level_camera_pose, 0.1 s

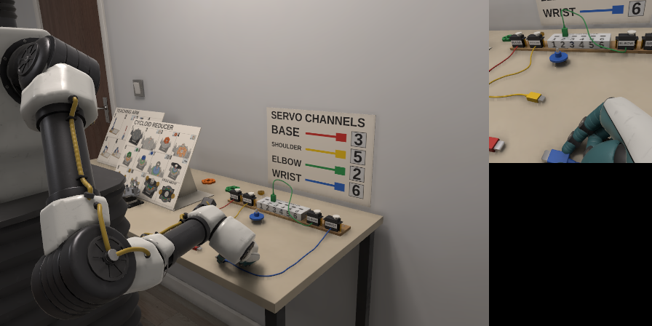R -65 479 840, -49 74 46, 69 0 73, 2, tips 17 34 125, 16 59 125, 6 44 69, -10 40 61, -21 39 55. Base. Camera 492, -1 27 96, 100 4 0
R484620460451574546569500573002t500500500i500500500m500500500r500500500l500500500 B500500500

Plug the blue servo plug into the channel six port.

R484619460452575546569500573000t500518494i502484494m500500498r500500498l500500498
